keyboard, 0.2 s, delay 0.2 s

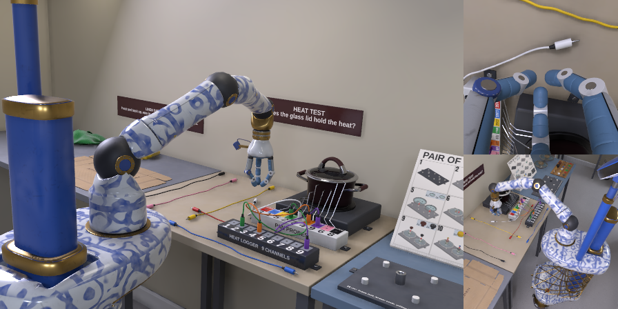R 110 500 1621, -1 100 -4, 85 3 53, 13, tips 0 -14 147, 12 7 147, -12 7 146. Base. Camera 590, 1 24 97, 100 -4 0

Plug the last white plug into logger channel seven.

> a1 f10 w2 e4 x1
